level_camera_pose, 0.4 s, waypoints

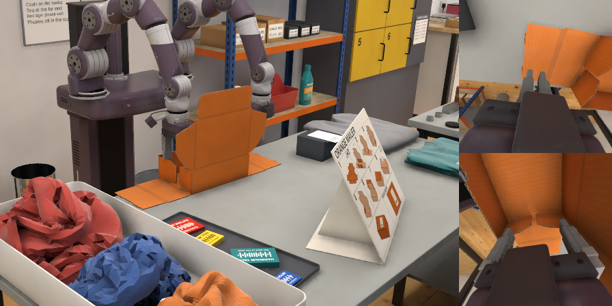R -137 642 1683, 1 100 -1, 68 -1 -73, 93. L 117 648 1938, -1 100 0, -74 -1 -67, 13. Base. Camera 731, 1 34 94, 100 -3 0
R466660671501600499568499427093 L529662734499600500426499433013 B500500500

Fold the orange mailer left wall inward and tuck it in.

R465663671500600500568500427094 L541674741499600500426500432013
